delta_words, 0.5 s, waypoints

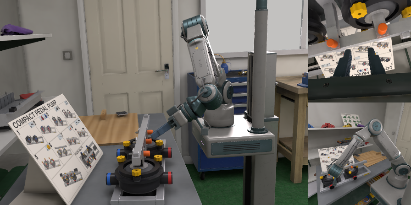R -9 352 1052, -83 56 4, -14 -15 -98, 30. Base. Camera 1399, -1 22 98, 100 4 0

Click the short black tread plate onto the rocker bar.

R left 53 up 27 away 142 tipnear 25 cw 21 tipright 11 open 9 B500500500
